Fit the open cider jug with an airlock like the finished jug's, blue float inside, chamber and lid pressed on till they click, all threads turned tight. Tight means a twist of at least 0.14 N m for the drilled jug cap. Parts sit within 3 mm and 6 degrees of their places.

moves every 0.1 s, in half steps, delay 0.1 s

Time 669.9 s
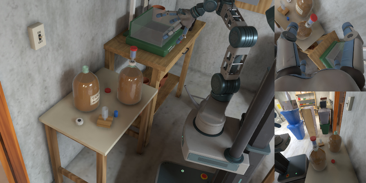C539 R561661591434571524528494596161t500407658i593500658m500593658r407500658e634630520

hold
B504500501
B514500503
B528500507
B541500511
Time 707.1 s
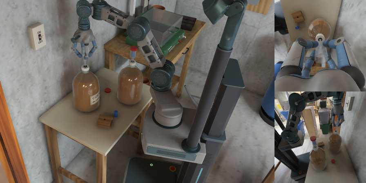C539 R449695560499600503464497593029t500479657i524500657m500527658r476500657e517643545

R498510500i473501484r529501483
R500510500i473501484r529501483
Ri473501484r529501483
R500502500i473501484r529501483
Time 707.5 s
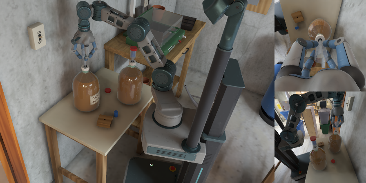C539 R449697560499600502464497593029t500479657i524500657m500527658r476500657e517644546

Ri473501484r529501483
Ri473501484r529501483
Rt500520490i471501483m500467481r530501482
R500508500i470501482m500466480r531501481
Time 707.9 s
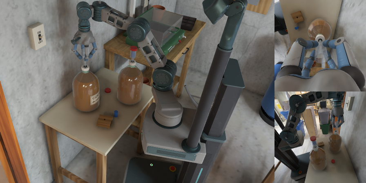C539 R449697560499600502464497593029t500479657i524500657m500527658r476500657e517644546

R500516500t500521489i470501482r531501481
R500522500i470501482r531501481
R500524500i470501482r531501481
R500522500i470501482r532501481
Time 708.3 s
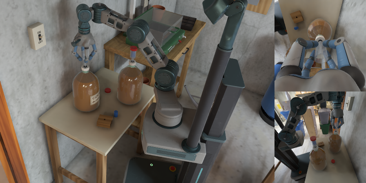C539 R449701560499600503464497593029t500479657i524500656m500527658r476500657e517647547

R500524500i470501482r531501481
R500530500i470501482r531501481
R500532500t500522488m500466481r531500482
R498530502
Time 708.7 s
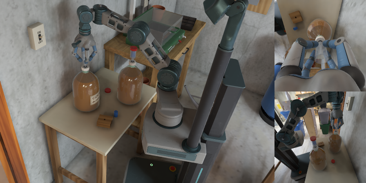C539 R449702560497600503465496593029t500479657i524500656m500527657r476500656e517650548

R498530502
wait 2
R498522502
R498516502
R498510502
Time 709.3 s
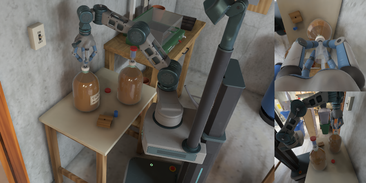C539 R449702560497600503465496593029t500479657i524500656m500527657r476500656e517650548

R500504502
R500500502
R500498502
hold
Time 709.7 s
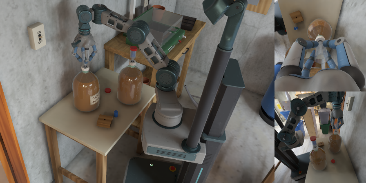C539 R449701560498600503464497593029t500479657i524500656m500527657r476500657e517648548

hold
Rt500517492i477500488m500474487r524500488
Rt500506498i492500497m500491497r508500497
Rt500499500i501500500m500501500r499500500
Rt500497500i503500500m500503500r497500500
Rt500495499i505500499m500505499r495500499
R500500500t500489500i509500500m500509500r491500500
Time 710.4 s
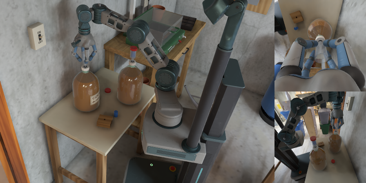C539 R449701560499600502464497593033t500477658i526500657m500529658r474500657e517648548

Rt500489499i509500500m500506499r493500500
Rt500493500i504500501m500502500r496500501
R500496500t500498500
R500480500m500498500
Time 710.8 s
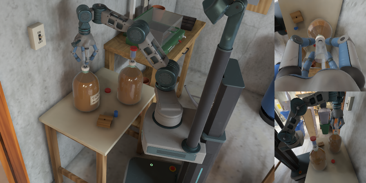C539 R449701560499600502465497593051t500466657i534500657m500535657r466500657e517648548

R500462500
R498446500t500501500
R499436494
R499428472501500506500
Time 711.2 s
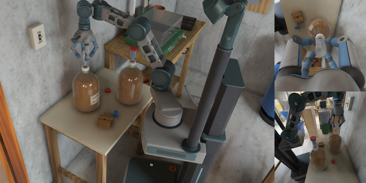C539 R449694561498600502464497593049t500466657i533500657m500534657r466500658e518641544

R499420445503500512500
R501420428502500516500
R502428418502498520500
R505444408499500524500
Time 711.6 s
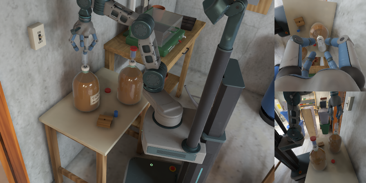C539 R448678550490599503465494593048t500467657i533500657m500534657r466500658e522634534

R510462402495500526500
R509500412491502523500e566494506
R507536424489506521500e564498518
R505572444488508515500e555500513
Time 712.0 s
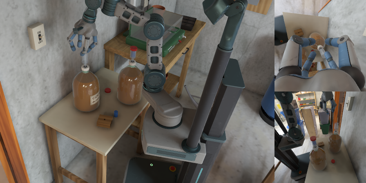C539 R449670531473596501467490594048t500467657i533500657m500534657r466500658e535631530

R504596464491510509500e539500507
R503610488492510503500
R511612507494510499500
R518612514496510498500
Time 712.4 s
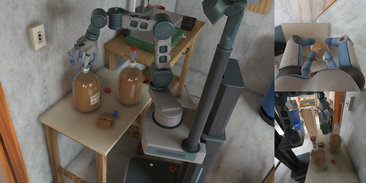C539 R449689523466594497474493596048t500467657i533500657m500533657r467500658e544631531

R522612517499510496500
R532606520499510494500
R540600523499508494500
R545598524501508494500
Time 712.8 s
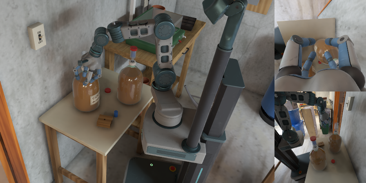C539 R453710526468595498480496598048t500467657i533500657m500533657r467500658e544631532

R549596524501508494500
R556590523499510494500
R562588524499510492500
R568584522499508492500
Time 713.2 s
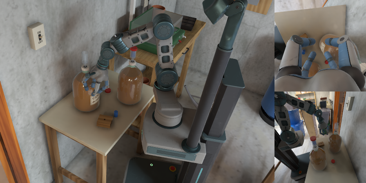C539 R465733531473596500488497599048t500467657i533500657m500533657r467500658e544632533

R572580521501508492500e499512506
R576574517501508492500e502514502
R581572516499508490500e502512502
R577566513499508492500e496512503
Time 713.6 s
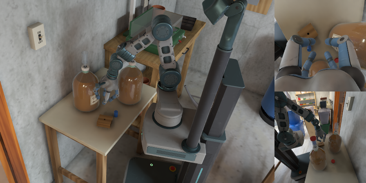C539 R481751536479598501494497600048t500467657i533500657m500533657r467500658e543634534

R569558512499508494500e502516502
R551548508499506494500e504522500
R538538505e500520500
R520522502500502498500
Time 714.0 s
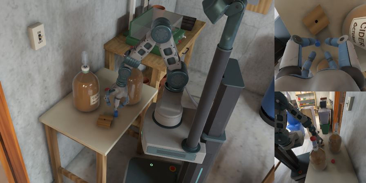C539 R495763538484599502499498600048t500467657i533500657m500533657r467500658e543638534

hold
hold
hold
R496506500499500494500
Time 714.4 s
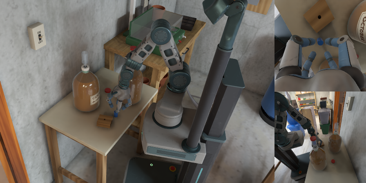C539 R498766538485599502500498600048t500467657i533500657m500533657r467500658e543639534

R494514501497500488500
R490518501498500484500
R488520501498500482500
R490530501500500486500
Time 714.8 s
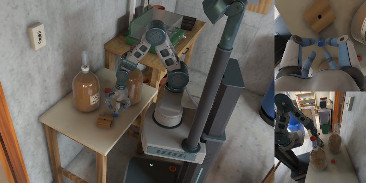C539 R497769538494600500500500600048t500467657i533500657m500533657r467500658e537641535

R494540501499500492500
R498538500500500496500
R500528500
R502514500
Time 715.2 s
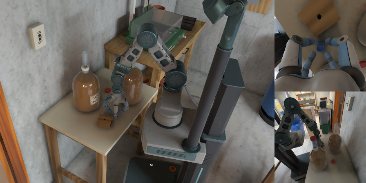C539 R496777538501600500500500600048t500467657i533500657m500533657r467500658e528646536

R500504500
hold
R500500500
Rt500504500i495500500m500496500r506500500
hold
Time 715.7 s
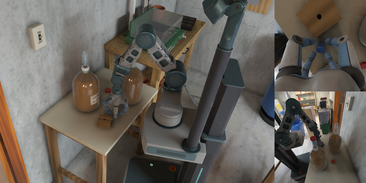C539 R496778539500600500500500600048t500467657i533500657m500533657r467500658e526647536

Rt500504500m500496500
Rt500504500i495500500m500496500r506500499
Rt500504500i495500500m500496500r506500500
Rt500504500m500496500
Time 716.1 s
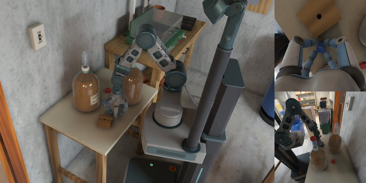C539 R496778539500600500500500600038t500472657i528500657m500529657r473500657e526647536

Rt500504500i495500500m500496500r505500500
Rt500504500i495500500m500496500r505500500
Rt500504500i495500500m500496500r505500500
Rt500504500i495500500m500496500r505500500
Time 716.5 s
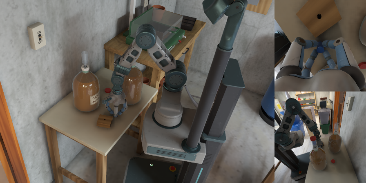C539 R496778539500600500500500600028t500477657i522500657m500524657r479500658e526647536

Rt500504500i498500500m500496500r503500500
Rt500504500i500500499m500496500r500500499
Rt500504500i500500499m500496500r500500499
Rt500501499i495500498m500498499r505500498
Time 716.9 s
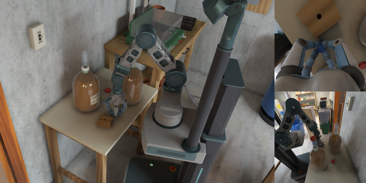C539 R496778539500600500500500600021t500481658i521500658m500521658r480500658e526647536

Rt500503498i490500497m500493497r510500496
Rt500505497i488500496m500491495r512500495
R500498500i490500496
R500482500
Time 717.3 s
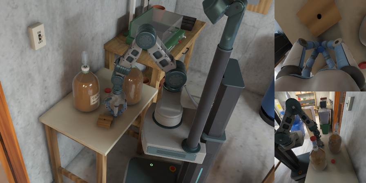C539 R496778539500600500500500600020t500481657i520500658m500520657r482500657e526647536

R500462500r510500496
R498440500500500502500
R498424500
R496410501500498504500
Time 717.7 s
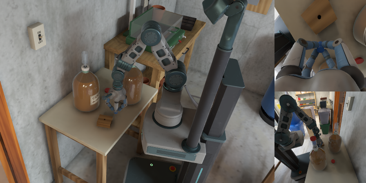C539 R496768539499600500500500600019t500481657i520500658m500520657r482500658e532643536

R494400503501498508500
R493396505501500510500
R489396505501502512500
R485396506502502514500
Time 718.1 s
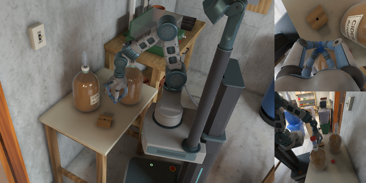C539 R495750539494600500499499600019t500481657i520500658m500520657r482500658e550634535

R483396508502500514500
R481396510502500516500
R476398511502500516500
R472400513502500516500
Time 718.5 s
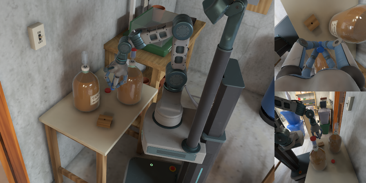C539 R490725541480598502500498600019t500481657i520500658m500520657r482500658e566630533

R466402514502500516500
R464402518503502512500
R459404519503502508500
R453410520503500504500
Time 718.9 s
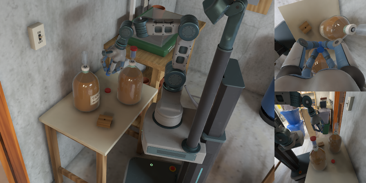C539 R483703545470595504501496600019t500481657i520500658m500520657r482500658e573630533

R447414524
R438418529502500502500
R432426532502502500500
R427442533501502494500
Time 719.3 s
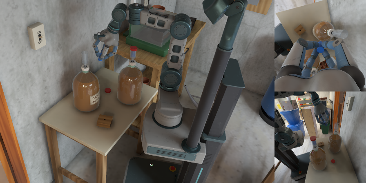C539 R473687549468595505501495600019t500481657i520500658m500520657r482500658e565630534

R423460533500502486500
R434480528498504482500
R449494522498504480500
R459498519496504479500e400504490
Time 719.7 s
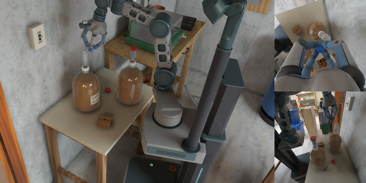C539 R459677556477597505503495600019t500481657i520500658m500520657r482500658e542632537

R460502517494504479500e397504481
R460508513495506477500
R470510514496506479500
R480508514498504484500
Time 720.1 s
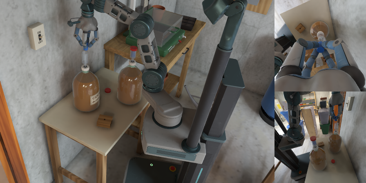C539 R451677559493600501506499600019t500481657i520500658m500520657r482500658e521634536

R489504507
hold
hold
hold
